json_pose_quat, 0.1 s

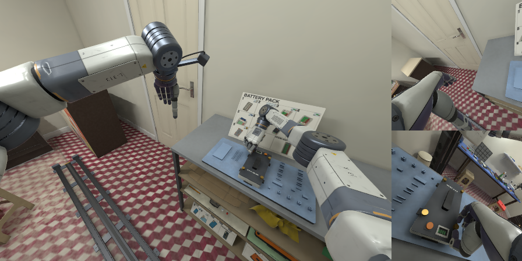R 571 -442 41, 1 0 -100, -52 86 0, 8, tips 17 30 107, 18 63 108, 7 44 74, -10 40 66, -22 39 60. L 589 -40 342, 0 0 -100, -100 0 0, 96, tips 15 12 123, 21 -106 124, 4 -106 125, -13 -107 122, -28 -104 102. Base. Camera 135 -20 556, 79 -18 -58, -23 -97 0
{"right": {"position": [0.571, -0.442, 0.041], "rotation": [0.003, -0.269, 0.963, 0.000], "gripper": 0.008, "thumb": [0.017, 0.030, 0.107], "index": [0.018, 0.063, 0.108], "middle": [0.007, 0.044, 0.074], "ring": [-0.010, 0.040, 0.066], "little": [-0.022, 0.039, 0.060]}, "left": {"position": [0.589, -0.040, 0.342], "rotation": [0.000, -0.707, 0.707, 0.000], "gripper": 0.096, "thumb": [0.015, 0.012, 0.123], "index": [0.021, -0.106, 0.124], "middle": [0.004, -0.106, 0.125], "ring": [-0.013, -0.107, 0.122], "little": [-0.028, -0.104, 0.102]}, "base": [0.000, 0.000, 0.000]}

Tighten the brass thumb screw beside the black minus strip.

{"right": {"rotation": [0.002, -0.268, 0.963, -0.002], "thumb": [0.016, 0.031, 0.107], "ring": [-0.010, 0.040, 0.065], "little": [-0.021, 0.039, 0.059]}, "left": {"position": [0.589, -0.040, 0.341]}}
